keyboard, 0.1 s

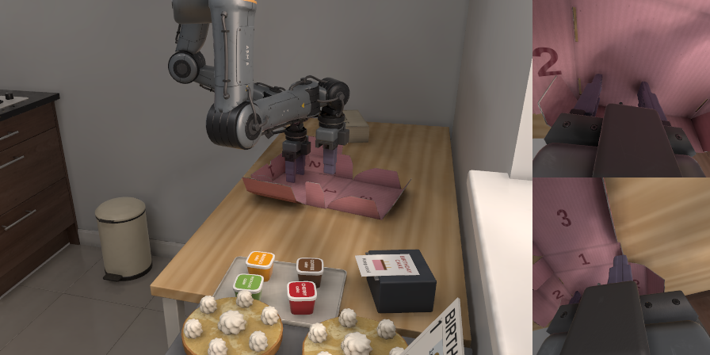R 161 522 1266, 0 100 0, -48 0 -88, 0. L 82 634 1495, 0 100 0, -48 0 -88, 60. Base. Camera 648, -1 39 92, 100 2 0

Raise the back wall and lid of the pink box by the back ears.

R> d1 f9
